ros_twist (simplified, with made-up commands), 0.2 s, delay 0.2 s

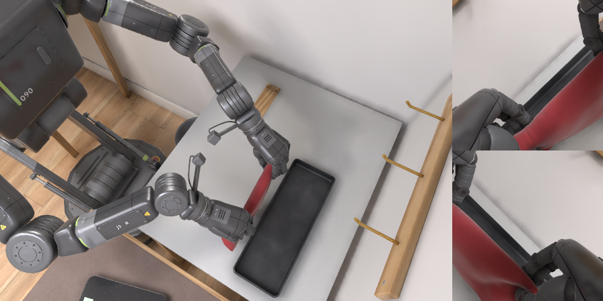R 651 -37 92, 22 5 -97, 95 19 23, 0, tips 18 41 122, 24 58 125, 5 55 124, -11 43 56, -22 42 51. L 657 137 92, 22 -6 -97, -94 26 -23, 12, tips 17 -29 125, 24 -59 127, 7 -53 125, -10 -41 64, -21 -40 57. Base. Camera 741 -219 908, -24 38 -89, 88 48 -3

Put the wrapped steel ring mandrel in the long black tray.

right_twist: {linear: {x: 0.172, y: -0.004, z: -0.024}, angular: {x: 0.07, y: -0.44, z: 0.01}}
right_gripper: {position: 0.000}
right_thumb: {thumb_x: 0.000, thumb_y: 0.000, thumb_z: 0.000}
right_index: {index_x: 0.000, index_y: 0.000, index_z: 0.000}
right_middle: {middle_x: 0.000, middle_y: 0.000, middle_z: 0.000}
right_ring: {ring_x: 0.000, ring_y: 0.000, ring_z: 0.000}
right_little: {little_x: 0.000, little_y: 0.000, little_z: 0.000}
left_twist: {linear: {x: 0.172, y: -0.003, z: -0.024}, angular: {x: -0.12, y: -0.44, z: 0.00}}
left_gripper: {position: 0.000}
left_thumb: {thumb_x: 0.000, thumb_y: -0.005, thumb_z: -0.001}
left_index: {index_x: 0.000, index_y: 0.000, index_z: 0.000}
left_middle: {middle_x: 0.000, middle_y: 0.000, middle_z: 0.000}
left_ring: {ring_x: 0.000, ring_y: 0.000, ring_z: -0.005}
left_little: {little_x: 0.002, little_y: 0.000, little_z: -0.009}
cmd_vel: {linear: {x: 0.000, y: 0.000}, angular: {z: 0.00}}
